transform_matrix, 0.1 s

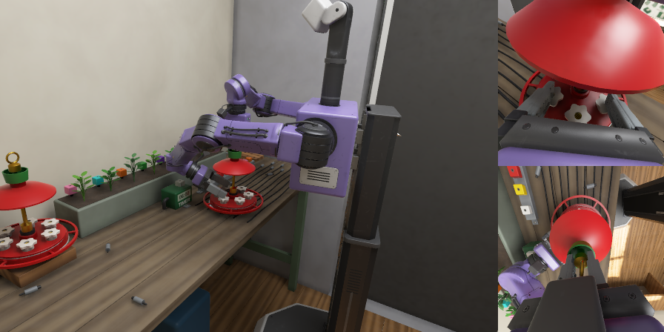R 366 -9 1052, 0 1 -100, -100 7 0, 25. L 398 0 879, -86 -22 -47, -25 97 0, 94. Base. Camera -5 1071 1381, 26 -91 -33, -95 -30 5
right matrix: -0.073 -0.997 0.002 0.366 -0.997 0.073 0.006 -0.009 -0.006 -0.001 -1.000 1.052; gripper: 0.025
left matrix: -0.451 -0.251 -0.856 0.398 -0.117 0.968 -0.222 0.000 0.885 0.000 -0.466 0.879; gripper: 0.094
base: 0.000 0.000 0.000

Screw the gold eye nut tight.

right matrix: -0.608 -0.794 0.005 0.367 -0.794 0.608 0.004 -0.009 -0.006 -0.001 -1.000 1.051; gripper: 0.018
left matrix: -0.455 -0.252 -0.854 0.398 -0.119 0.968 -0.222 0.000 0.882 0.001 -0.470 0.875
